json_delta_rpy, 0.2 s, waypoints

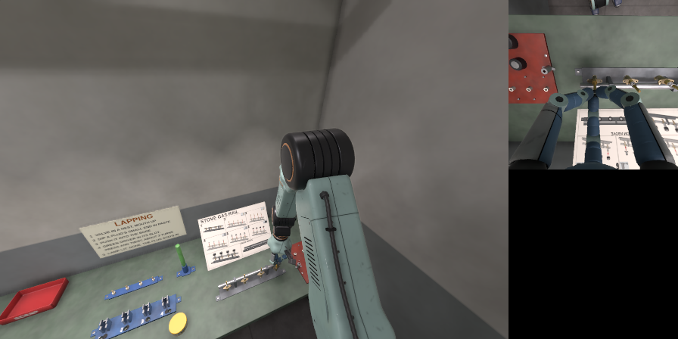R 316 -210 111, 0 0 -100, 75 66 0, 3, tips 0 -8 147, 11 7 147, -7 4 146. Base. Camera 41 152 800, 67 -56 -49, -64 -77 0

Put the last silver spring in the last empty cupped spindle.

{"arm": {"position": {"x": -0.3, "y": 0.2, "z": -10.2}, "rotation": {"roll": 0.1, "pitch": 0.1, "yaw": 0.1}, "grip": 0.00, "thumb": {"thumb_x": 1.0, "thumb_y": 8.0, "thumb_z": -4.0}, "index": {"index_x": -10.9, "index_y": -8.2, "index_z": -6.1}, "middle": {"middle_x": 8.2, "middle_y": -3.4, "middle_z": -4.8}}, "base": {"forward": -0.6, "left": 0.3, "turn_left": 0.0}}
